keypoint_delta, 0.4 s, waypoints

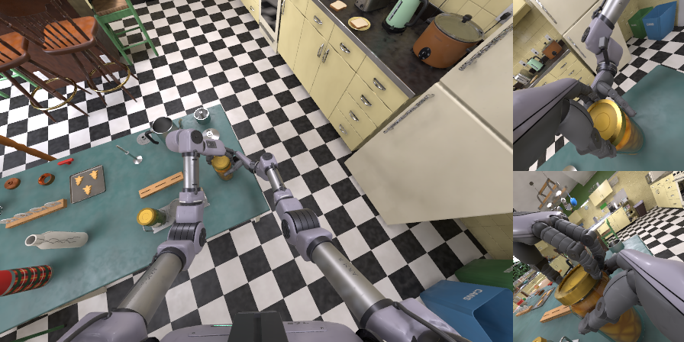R -157 761 336, -93 29 -24, -25 0 97, 91, tips 15 -7 124, 25 101 126, 5 96 126, -11 40 66, -27 38 60. L -165 712 332, -1 100 0, -95 -1 -30, 78, tips 14 0 125, 25 -92 125, 5 -92 125, -12 -43 56, -28 -40 51. Base. Camera 888, 0 93 37, 100 0 0

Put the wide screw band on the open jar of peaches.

R500500500496500519506500478t502553497i498476503m500475496r500500497l500500497 L500501499528501579476500423t504449492i498526499m500523496r500500500l500500500 B500500500
